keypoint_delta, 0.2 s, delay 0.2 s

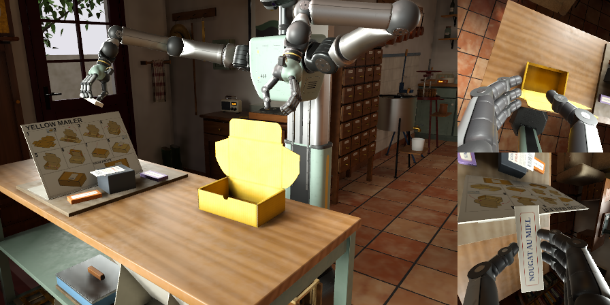R -606 158 1657, -29 85 -44, -54 -52 -66, 35, tips 0 -34 145, 23 15 146, 0 19 147, -23 18 147. L 144 154 1148, -31 91 -27, -85 -15 50, 40, tips 0 30 145, 23 -28 147, 0 -28 146, -23 -28 146. Base. Camera 510, -1 25 97, 100 3 0

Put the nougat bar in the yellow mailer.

R502498497492493492508508511t500515496i500496499m500488495r500489496 L502501498500499500500500500t500500500i500500500m500500500r500500500 B501535619
